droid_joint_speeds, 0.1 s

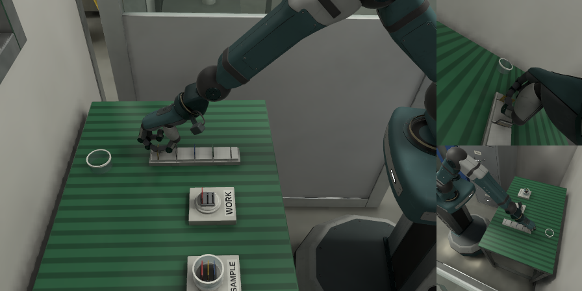R joints -6 37 99 1 13, 699 92 27, 10 14 -98, 99 -7 9, 0, tips 18 38 106, 20 51 107, 7 44 64. Torso joints 517. Base. Camera 455 721 713, 10 -70 -71, -99 -16 1

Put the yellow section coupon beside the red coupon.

[-0.01, -0.17, 0.00, 0.16, 0.00, 1.00, 0.000, 0.000, 0.000, 0.000, 0.000, 0.000, 0.000, 0.000, 0.000, 0.001, 0.000, 0.000, 0.00]
